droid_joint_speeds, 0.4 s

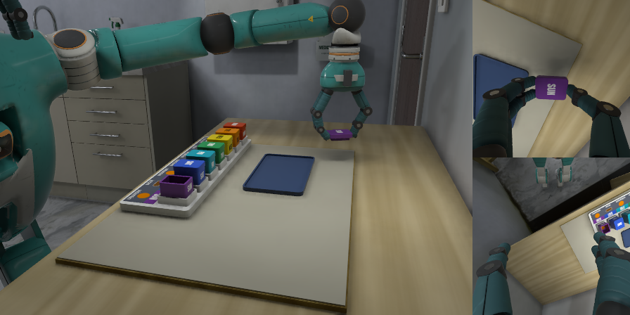R joints 153 54 -77 99 131 -101 -6, 371 -36 307, 0 0 -100, 0 100 0, 126, tips 0 -75 146, 12 74 147, -12 74 147. L joints 87 91 -54 61 -85 96 37, 523 586 76, 1 -1 -100, 72 70 0, 43, tips 0 30 145, 12 -30 147, -12 -30 146. Torso joints 384. Base. Camera 923 -162 310, -65 69 -33, 73 68 -3

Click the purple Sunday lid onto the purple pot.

[0.00, 0.00, 0.00, 0.00, 0.00, 0.00, 0.00, 0.00, 0.000, 0.000, 0.000, 0.000, 0.000, 0.000, 0.000, 0.000, 0.000, -0.03, 0.23, 0.13, 0.91, 0.18, 0.03, 0.58, 0.78, 0.000, 0.000, 0.000, 0.000, 0.000, 0.000, 0.000, 0.000, 0.000, 0.000, 0.000, 0.000, 0.000]
